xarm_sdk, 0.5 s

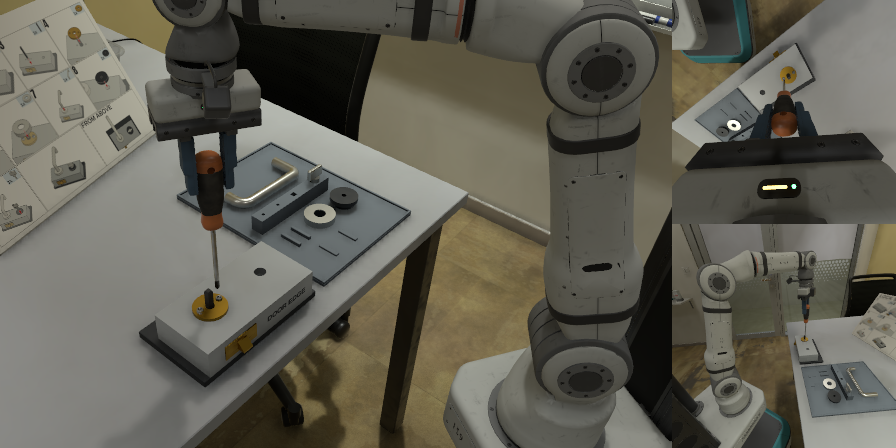R 483 -203 256, 1 0 -100, 100 8 1, 31. Base. Camera 567 418 691, -28 -73 -62, -95 32 5
arm.set_servo_cartesian([483.1, -203.4, 256.2, 179.6, 0.2, 94.5])
arm.set_gripper_position(238)
base.move(0.0, 0.0, 0.0)

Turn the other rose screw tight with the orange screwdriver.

arm.set_servo_cartesian([489.6, -200.1, 276.9, 180.2, 0.2, 134.0])
arm.set_gripper_position(165)
base.move(0.1, 0.0, 0.0)
